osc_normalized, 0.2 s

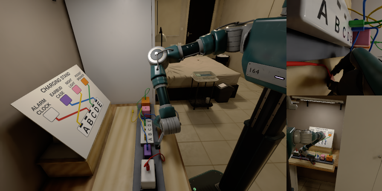R 356 -224 26, -59 -31 -75, 46 -89 1, 2, tips 15 38 124, 15 64 128, 7 44 65, -10 42 58, -22 41 52. Base. Camera 628 282 556, -25 -84 -49, -95 31 -5

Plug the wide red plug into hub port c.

[0.014, -0.007, 0.003, 0.000, 0.000, 0.000, 1.00, 0.002, 0.037, -0.015, 0.006, -0.035, -0.017, 0.000, 0.000, 0.000, 0.000, 0.003, -0.006, 0.000, 0.000, 0.000, 0.000, 0.000, 0.000]
